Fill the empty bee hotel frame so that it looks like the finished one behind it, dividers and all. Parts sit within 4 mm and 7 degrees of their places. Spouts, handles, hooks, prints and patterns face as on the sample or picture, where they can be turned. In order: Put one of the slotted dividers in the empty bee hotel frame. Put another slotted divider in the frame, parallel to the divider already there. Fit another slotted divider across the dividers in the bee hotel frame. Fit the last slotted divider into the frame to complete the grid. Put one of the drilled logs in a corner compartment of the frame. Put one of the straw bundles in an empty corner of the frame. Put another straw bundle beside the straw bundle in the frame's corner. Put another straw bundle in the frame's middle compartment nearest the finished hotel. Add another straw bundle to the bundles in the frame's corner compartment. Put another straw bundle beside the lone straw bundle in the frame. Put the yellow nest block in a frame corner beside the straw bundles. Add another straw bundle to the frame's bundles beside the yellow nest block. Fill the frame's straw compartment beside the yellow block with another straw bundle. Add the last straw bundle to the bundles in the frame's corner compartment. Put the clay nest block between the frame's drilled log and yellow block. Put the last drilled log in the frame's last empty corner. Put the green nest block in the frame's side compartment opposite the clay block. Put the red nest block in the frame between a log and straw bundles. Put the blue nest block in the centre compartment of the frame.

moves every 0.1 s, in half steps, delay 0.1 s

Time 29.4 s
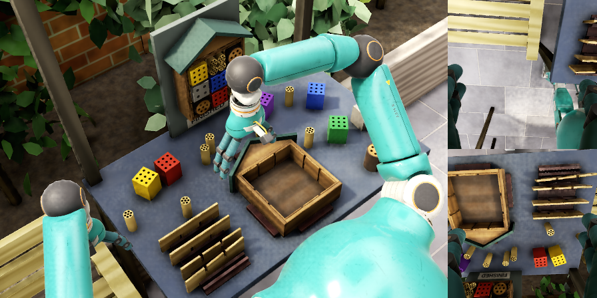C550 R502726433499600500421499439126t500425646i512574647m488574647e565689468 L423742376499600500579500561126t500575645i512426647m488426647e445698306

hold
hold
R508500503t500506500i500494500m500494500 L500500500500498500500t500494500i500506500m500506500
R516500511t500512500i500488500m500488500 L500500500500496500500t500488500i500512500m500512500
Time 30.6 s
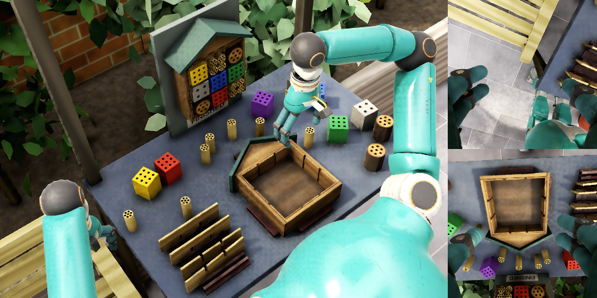C550 R536729453498600500421499439081t500447646i512545647m488545647e598696479 L423742377499600500553500585081t500553646i512455647m488455647e448694307

R604574558t500499500 L500498500498468502500t500491500i500512500m500512500e496504501
R604584558t500506500i500490499m500490499 L500502500500468500500t500491500i500512500m500512500
R604586558t500503500i500499500m500499500 L500500500500466500500t500491500i500512500m500512500e498502500
R604586556t500501500i500501500m500501500 L500498500500466500500t500491500i500513500m500513500e494506501
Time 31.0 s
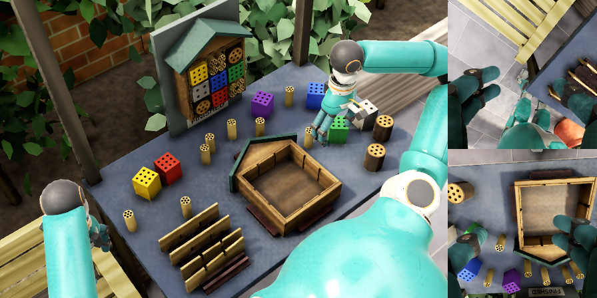C550 R559746466499600500420499440071t500452646i512540646m488540646e627710478 L423742377499600500529500596057t500543646i512469647m488469647e448694307

R604588556t500502499 L500500500500466500500t500489500i500506500m500506500
R604588556500500498500i500502500m500502500 L500500500500468500500t500488500i500506500m500506500
R599586553t500502500 L500500500500468500500t500487500i500504500m500504500e500498502
R588584547 L500500500498468500500t500497499i500503499m500503499e490508500
